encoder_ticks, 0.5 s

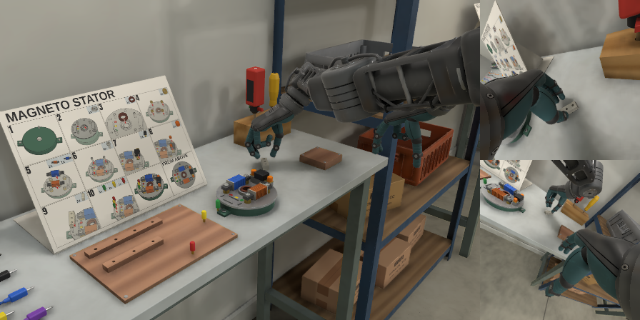R joints 82 30 -107 131 35 -89 107, 383 -30 109, 0 0 -100, 100 0 0, 86, tips 15 -4 125, 24 97 125, 6 98 125, -10 40 66. L joints 68 -2 -79 38 30 -85 100, 695 90 41, -1 0 -100, -57 -82 0, 27, tips 15 -26 125, 24 -68 126, 6 -68 125, -10 -40 66. Torso joints 407. Base. Camera -139 861 529, 70 -58 -41, -63 -77 1
2980,2393,833,3537,2446,1035,3265,86,15,-4,125,24,97,125,6,98,125,-10,40,66,2819,2026,1148,2475,2393,1085,3185,27,15,-26,125,24,-68,126,6,-68,125,-10,-40,66,407,0,0,2048

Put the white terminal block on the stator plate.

2981,2394,834,3537,2446,1035,3265,86,15,-4,124,24,97,125,6,98,125,-10,40,66,2819,2019,1129,2457,2406,1103,3190,27,15,-26,125,24,-68,126,6,-68,125,-10,-40,66,406,0,0,2048
